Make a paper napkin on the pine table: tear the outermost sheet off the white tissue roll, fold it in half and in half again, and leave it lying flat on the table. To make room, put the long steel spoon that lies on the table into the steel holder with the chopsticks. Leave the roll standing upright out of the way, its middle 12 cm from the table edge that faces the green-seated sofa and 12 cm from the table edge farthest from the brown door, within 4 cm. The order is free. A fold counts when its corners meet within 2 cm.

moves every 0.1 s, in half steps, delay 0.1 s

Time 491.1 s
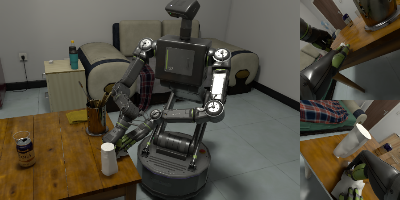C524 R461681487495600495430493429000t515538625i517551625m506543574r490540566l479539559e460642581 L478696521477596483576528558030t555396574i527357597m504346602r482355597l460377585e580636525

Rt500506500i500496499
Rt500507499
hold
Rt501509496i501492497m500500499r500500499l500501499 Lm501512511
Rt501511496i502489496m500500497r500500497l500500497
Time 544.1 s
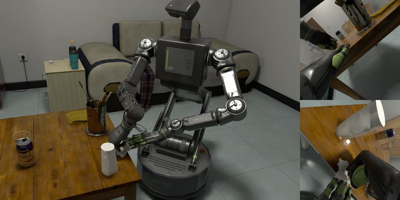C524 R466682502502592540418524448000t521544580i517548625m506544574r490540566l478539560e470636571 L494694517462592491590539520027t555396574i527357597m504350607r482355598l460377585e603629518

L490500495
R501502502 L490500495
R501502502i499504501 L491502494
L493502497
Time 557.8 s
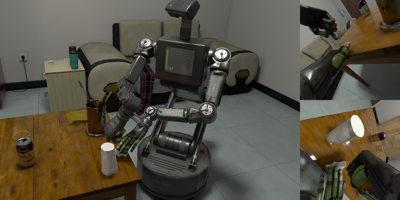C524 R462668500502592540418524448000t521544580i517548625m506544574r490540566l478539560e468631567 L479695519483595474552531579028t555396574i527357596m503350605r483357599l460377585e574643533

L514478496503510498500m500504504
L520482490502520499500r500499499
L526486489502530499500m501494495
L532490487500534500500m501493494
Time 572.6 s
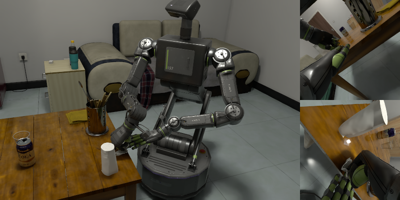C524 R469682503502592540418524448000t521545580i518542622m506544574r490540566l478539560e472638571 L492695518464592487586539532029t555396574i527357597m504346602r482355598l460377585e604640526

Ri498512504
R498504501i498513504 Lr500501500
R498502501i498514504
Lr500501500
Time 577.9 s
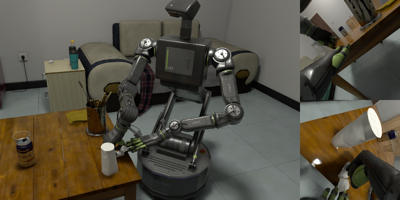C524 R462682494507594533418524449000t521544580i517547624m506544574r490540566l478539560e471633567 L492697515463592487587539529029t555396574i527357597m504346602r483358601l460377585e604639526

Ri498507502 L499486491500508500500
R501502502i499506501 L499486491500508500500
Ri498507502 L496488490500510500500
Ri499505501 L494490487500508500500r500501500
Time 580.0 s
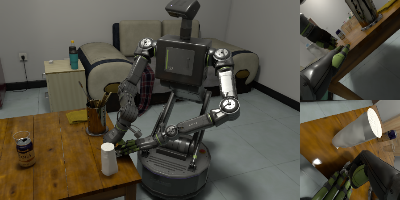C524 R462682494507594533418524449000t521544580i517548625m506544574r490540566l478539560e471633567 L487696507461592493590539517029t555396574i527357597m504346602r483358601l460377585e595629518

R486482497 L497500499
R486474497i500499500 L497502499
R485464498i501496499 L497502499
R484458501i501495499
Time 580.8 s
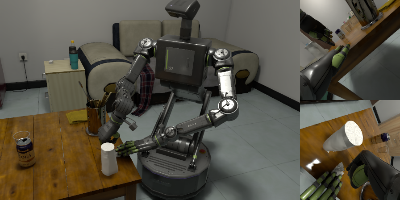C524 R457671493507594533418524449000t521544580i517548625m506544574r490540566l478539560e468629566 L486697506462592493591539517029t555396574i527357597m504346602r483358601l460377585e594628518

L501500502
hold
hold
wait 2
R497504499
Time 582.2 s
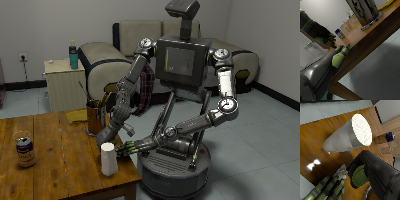C524 R455679492507594533418524448000t521544580i517548625m506544574r490540566l478539560e469630566 L486697506462592493591539517029t555396574i527357597m504346602r483358601l460377585e594628518

R501506502
R501502502
hold
hold
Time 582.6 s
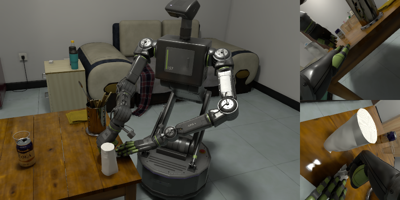C524 R455681493507594533418524448000t521544580i517548625m506544574r490540566l478539560e469631567 L486697506462592493591539517029t555396574i527357597m504346602r483358601l460377585e594628518

hold
Lr500501500
R499500503 Lr500497496
R499504503
R500504500i500499500 Lr500495494
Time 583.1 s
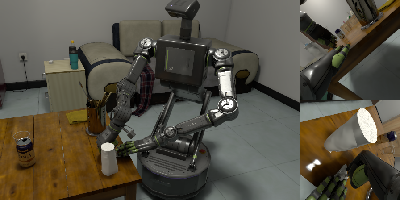C524 R455681493507594533418524448000t521544580i517548625m506544574r490540566l478539560e469631567 L486697506462592493591539517029t555396574i527357597m504346602r483359602l460377585e594628518

R501504502i500499500 Lr500496495
Ri500501500
Ri500502501 Lr500501500
hold
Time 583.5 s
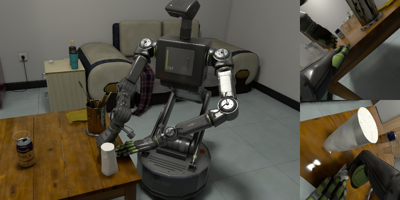C524 R455682493507594532418524448000t521544580i518546624m506544574r490540566l478539560e469631567 L486697506462592493591539517029t555396574i527357597m504346602r483357600l460377585e593629518

Ri499503501 Lr500501500
Lr499496494
Ri499502501 Lr499495493
R502504503i500501500 Lr499494492
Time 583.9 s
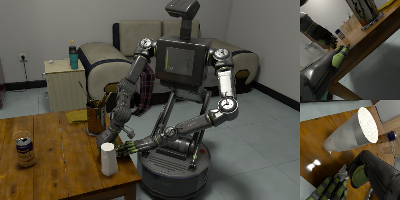C524 R455682493507594532418524448000t521544580i518546624m506544574r490540566l478539560e469631567 L486697506462592493591539517029t555396574i527357597m504346602r483359603l460377585e593629518

Ri499502501 Lr499497495
Ri499504501 Lr500501500
hold
Lr500497496
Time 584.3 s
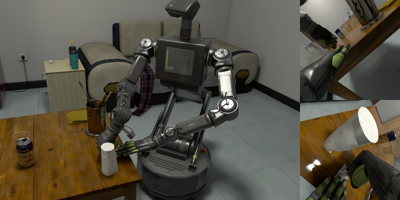C524 R455682493507594532418524448000t521544580i518545624m506544574r490540566l478539560e469631567 L486697506462592493591539517029t555396574i527357597m504346602r482358601l460377585e593629518

Lr500496494
Ri499505502 Lr500495493
L502498499500504500500r500497495
L501498494500508500500
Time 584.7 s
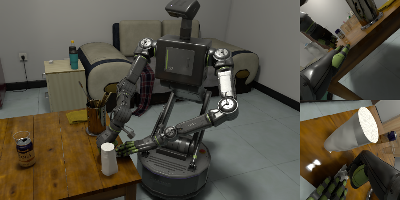C524 R455682493507594532418524448000t521544580i518545624m506544574r490540566l478539560e469631567 L486697506462592493591539517029t555396574i527357597m504346602r483358601l460377585e593629518

Ri499506502 L501498490500514500500r500501501
R501504502i499507502 L502498487500520500500
L501496483500522500500r499497496
Ri498507502 L501498483500522500500r499496494
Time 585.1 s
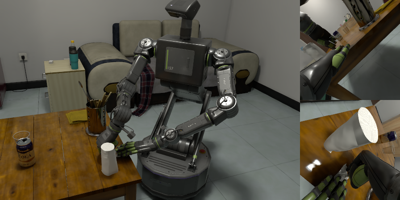C524 R455682493507594532418524448000t521544580i518546624m506544574r490540566l478539560e469631567 L486697504461592497592539507029t555396574i527357597m504346602r483359602l460377585e590623515

L501498483500522500500r499495493
R501502502i498508502 L499498484501522497500r500496495
Ri498509503 L498498482501522497500r500501500
L498498482500522500500r500501500
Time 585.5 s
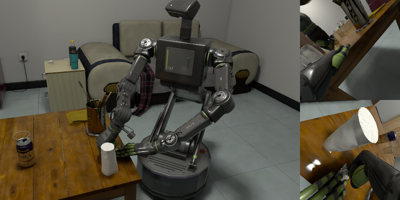C524 R455682493507594533418524448000t521544580i517546624m506544574r490540566l478539560e469631567 L486697500462592504592539492029t555396574i527357597m504346602r482357600l460377585e583617513

L498500485500520500500r500501500
Ri499507502 L500500488500516500500r499495494
L499500494499510498500r499495493
L499500498r499494492
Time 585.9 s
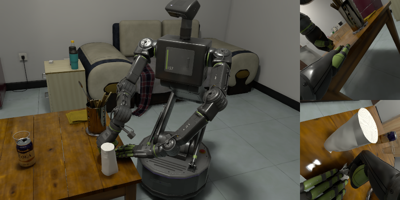C524 R455682492507594533418524448000t521544580i517547624m506544574r490540566l478539560e469631567 L486697497462592509589539478029t555396574i527357597m504346602r483359603l460377585e575617515

Ri498508502 Lr500497496
Lr500501500
hold
Ri498509503 Lr500501500
Ri499507503 Lr500496495
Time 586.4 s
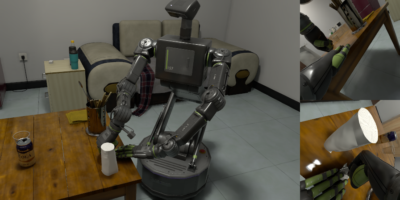C524 R455682492507594533418524448000t521544580i517548624m506544574r490540566l478539560e469631567 L485697496463592510589538476029t555396574i527357597m504346602r483359602l460377585e574617515

R498498501 Lr500495493
R496496500i499506502 Lr499495492
R494490501i499506501 Lr500500499
R492480503i499506501
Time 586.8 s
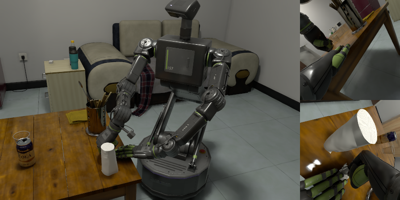C524 R455681492507594533418524448000t521544580i517550625m506544574r490540566l478539560e469630566 L486697496463592510589538476029t555396574i527357597m504346602r483357600l460377585e574617515

R498468501i500499500 Lr500501501
R508460505503500501500i500497499 Lr500496495
R511460507i501497499 Lr499496494
R510468505503500501500 Lr499495493
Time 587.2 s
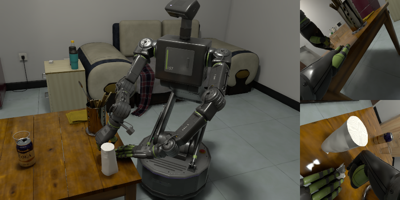C524 R455676493507594533418524448000t521544580i517551625m506544574r490540566l478539560e468629566 L485697496463592509589538476029t555396574i527357597m504346602r483358602l460377585e574617515

R508480505i500499500 Lr500500499
Ri500499500 Lr500501500
R501496502
Lr500496495
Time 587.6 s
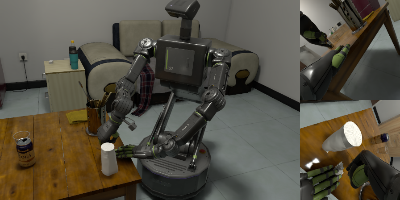C524 R456671493507594534418525448000t521544580i517549625m506544574r490540566l478539560e468628566 L485697496463592509589538476029t555396574i527357597m504346602r483358602l460377585e574617515

Lr500495494
Lr500495493
L501500502r500500499
L501502502
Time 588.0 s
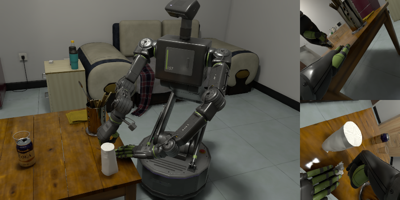C524 R456671493507594535418525448000t521544580i517548625m506544574r490540566l478539560e468628566 L486697496463592509589538476029t555396574i527357597m504346602r483356599l460377585e574617515

L501504502r500501500
L501506502r499497496
Lr500500499
Lr500500499
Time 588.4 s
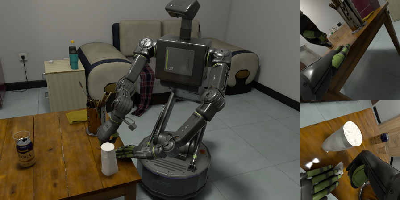C524 R456671493507594535418525448000t521544580i517548625m506544574r490540566l478539560e468628566 L485698496462592509589539476029t555396574i527357597m504346602r483357600l460377585e573618516

Lr500500498
L501502502r499500497
hold
Lr499498494
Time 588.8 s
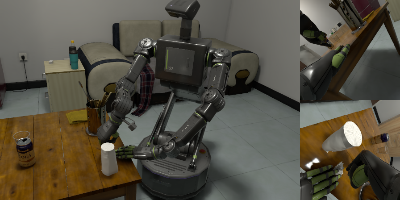C524 R456671493507594535418525448000t521544580i517548625m506544574r490540566l478539560e468628566 L485698496462592510589539476030t555396574i527357597m504346601r482355598l460377585e573618516

L501500502r500498496
Lm501502502r500498498
Lr500498500
hold
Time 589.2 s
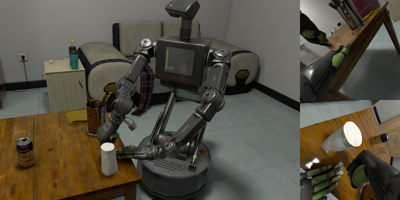C524 R456671493507594535418525448000t521544580i517548625m506544574r490540566l478539560e468628566 L486699496462592510589539476030t555396574i527357597m504345600r482353593l460377585e573618516

Lm501503503r500502503
R503498501497500502500 L501500502r501503504
R509498499491502505500 L501502502m501503504
R514498500485506507500
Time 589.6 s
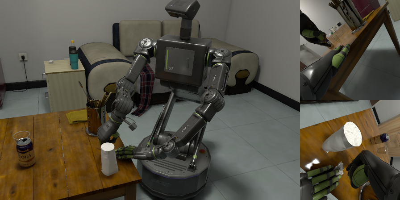C524 R457671493506594533418523448000t521544580i517548625m506544574r490540566l478539560e468629566 L485699496462592510589539476030t555396574i527357596m504345600r482354596l460377585e573618516

R521500499477510509500 L501502502m500504505
R524500497474510511500 Lr500501502
R526502496474510511500 L501504502i500501502m500505505
R521506496477508509500 Li500500501
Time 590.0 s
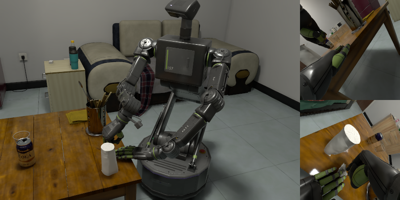C524 R461671492500599516413508451000t521544580i517548625m506544574r490540566l478539560e469635570 L485699496462592510589539477030t555396574i527357596m504345600r482354597l460377585e573619516

R515514498484506505500 L501502502501500497500m500505506r500502502
R508518497492504503500 L501504502m500505506
R503520498
R502522499 Lm500506506
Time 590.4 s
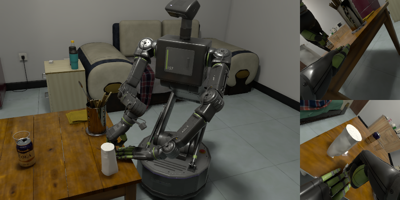C524 R463675490496600507411500454000t521544580i517548625m506544574r490540566l478539560e471639573 L485699496462592510589540477030t555396574i527356597m505345601r483354597l460377585e573619517

R497518499 Li500500499r500502502
R494512499 Lm500506507
R492508498 Li500500499m500506507
R494506499 Li500500501
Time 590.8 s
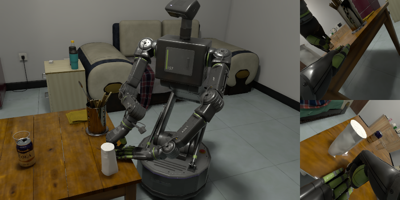C524 R463679490497600507411500454000t521544580i517548625m506544574r490540566l478539560e471640573 L485699496461592510589540477030t555396574i527357596m505346601r483355597l460377585e573619517

R494504499 Li500500501m500507507r499502502
hold
Lm500507507r500502503
hold
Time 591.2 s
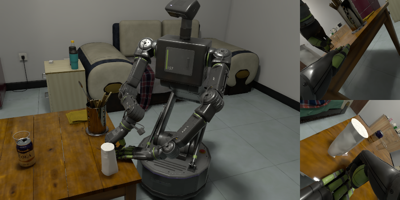C524 R462680490497600507411500454000t521544580i517548625m506544574r490540566l478539560e471640573 L485699496461592510589540477030t555396574i527356597m504346601r482355597l460377585e573619517

Lm500507508
hold
Lr500503502
hold
R498498501
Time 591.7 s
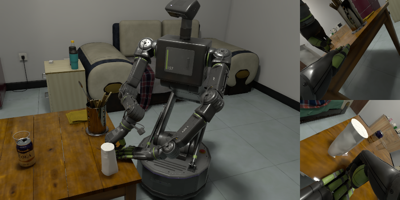C524 R462680490497600507411500454000t521544580i517548625m506544574r490540566l478539560e471640573 L485699496461592510589540477029t555396574i527357597m505346602r482355598l460377585e573619517

R494500501
R492500503
R490500504498500501500
R489500502 Lm500508508r500501502
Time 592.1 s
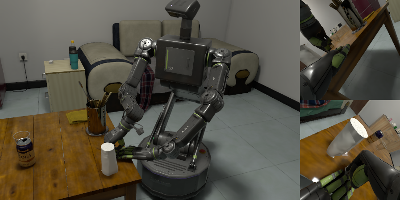C524 R461680490496600507411500454000t521544580i517548625m506544574r490540566l478539560e471640573 L485699496461592510589540477029t555396574i527357597m505346602r482356597l460377585e573619517

R489500502
R491500501
R491500501
R494502501
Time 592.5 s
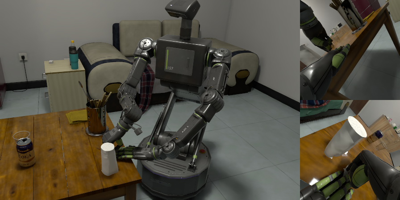C524 R458681490496600506411499454000t521544580i517548625m506544574r490540566l478539560e470640574 L485699496461592510589540477029t555396574i527357597m505346602r482355598l460377585e573619517

R497502502 Lm499508508
hold
hold
R500492500
R500484500
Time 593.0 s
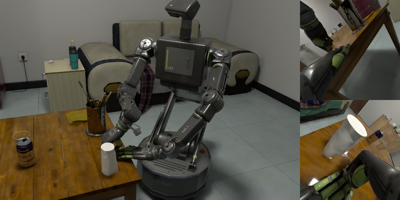C524 R458681490496600506411499454000t521544580i517548625m506544574r490540566l478539560e469640574 L485699496461592510589540477029t555396574i527357597m504347602r482355598l460377585e573619517

R499472503499498498500
R500464507501498497500 L503502501
R496458517505500497500e482488497 L504494502
R495454522507500496500 L506486501499500494500
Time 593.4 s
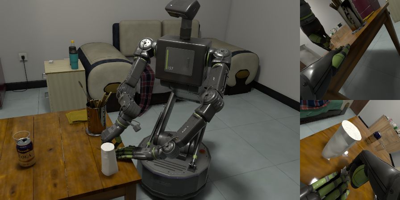C524 R457676491497600506411500454000t521544580i517548625m506544574r490540566l478539560e468639574 L485699496461592510589540477029t555396574i527357597m504347602r482356598l460377585e573619517

R494460520507500496500 L506478501497498492500r500500499
R498470515507500496500 L507472503497496492500m501504505r500499499
R499484510 L516474511499490494500m501501502
L527478521500484496500m501495496r500499499
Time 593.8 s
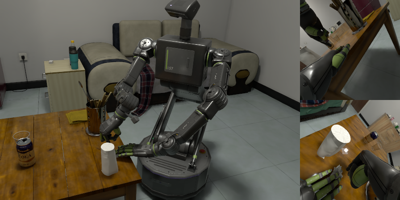C524 R456668495500599511411505454000t521544580i517548625m506544574r490540566l478539560e465637574 L486695496465593508590536478026t555396574i527357597m504353609r482356598l460377585e576613513

R501498502 L537480529501476497500m500495494
L541482531501474497500
L536488527501480497500m500497496
L522492520499486498500
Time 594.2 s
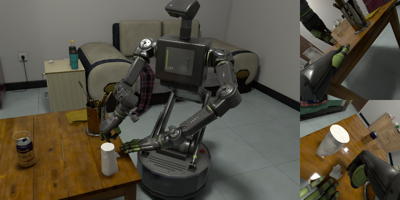C524 R456668495500599512411506454000t521544580i517548625m506544574r490540566l478539560e464637574 L494691502467594503594533493028t555396574i527357597m504349604r482355597l460377585e590608509

L509496511m500499499
L503498505
hold
hold
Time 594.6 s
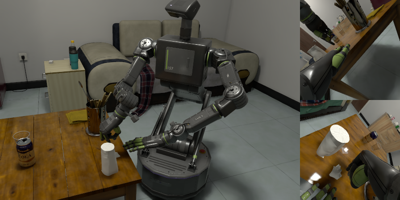C524 R456668495500599512411506454000t521544580i517548625m506544574r490540566l478539560e464637574 L497690504467595500595533499029t555396574i527357597m504347602r482355597l460377585e596608509

Lm500511511
hold
Lm500509508
Lm500505503
Lm500504502
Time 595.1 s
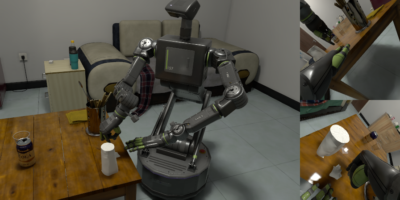C524 R456668495500599512411506454000t521544580i517548625m506544574r490540566l478539560e464637574 L497690504467595500595533498024t555396574i527357597m504357612r482355597l460377585e596608509

Lm500504502
Lm500503502
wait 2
R499502498498500501500 L498494497500496500500
R497508495 L496490493500492500500
R496516490497500502500 L492486486501488502500
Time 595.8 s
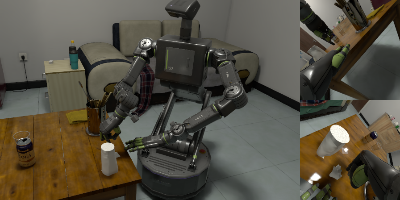C524 R456668495500599511411505454000t521544580i517548625m506544574r490540566l478539560e464637574 L497690504467595500595533499021t555396574i527357597m504363616r482355597l460377585e596608509

R495520489495502503500 L484484482499484503500
R494524487495502503500 L475488478498482501500
R494524487495500503500 L464492480498480501500
R494518490495500503500 L458498481500478500500
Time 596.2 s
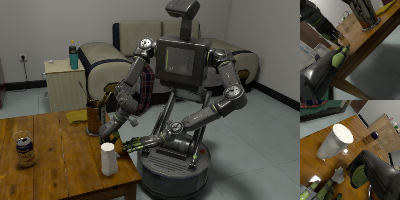C524 R455673492498600509411502455000t521544580i517548625m506544574r490540566l478539560e466638574 L493687500467594496594533510021t555396574i527357597m504363616r482355597l460377585e595609509

R496510493 L456502485500480500500
R499502498498500501500 L465500489498486501500
L480500494498490501500
L491498496
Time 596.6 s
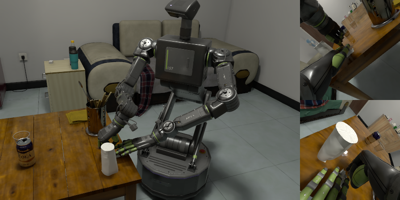C524 R454676490497600506411500454000t521544580i517548625m506544574r490540566l478539560e466638574 L484688496468594492591533523021t555396574i527357597m504363616r482355597l460377585e588614511

hold
hold
hold
R499504503 L499502503
R499510506 L496506505
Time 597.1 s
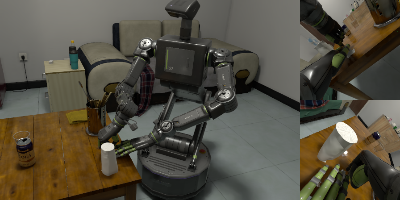C524 R454676490497600506411500454000t521544580i517548625m506544574r490540566l478539560e466638574 L483688495467594491591534525021t555396574i527357597m504363616r482355597l460377585e587615512

R499514506 L494512506501500502500
R498516504 L496516505
R499516503 L499514503
R501510502 L501508502
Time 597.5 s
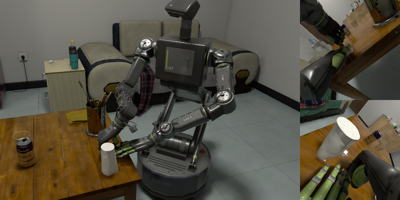C524 R454679491497600506411500454000t521544580i517548625m506544574r490540566l478539560e466639575 L482691496467594491591534525021t555396574i527357597m504363616r482355597l460377585e586618513

L501502502
hold
R501498502
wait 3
R501500502
R501502502
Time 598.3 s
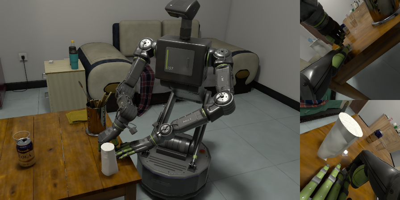C524 R454681491497600506411500454000t521544580i517548625m506544574r490540566l478539560e467640575 L482692496467594491590534525021t555396574i526357598m504363616r482355597l460377585e586619514

R501504502t501499500
hold
R500502500
hold
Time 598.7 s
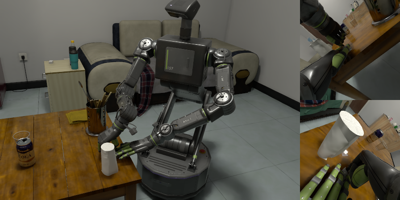C524 R454682491497600506411500454000t521544580i517548625m506544574r490540566l478539560e467640576 L482693496467594491591534525020t555396574i526358599m504363616r482355597l460377585e586619513

hold
hold
R501502502 L498500501
Rt499500500i499501500 L498504501
L500508500
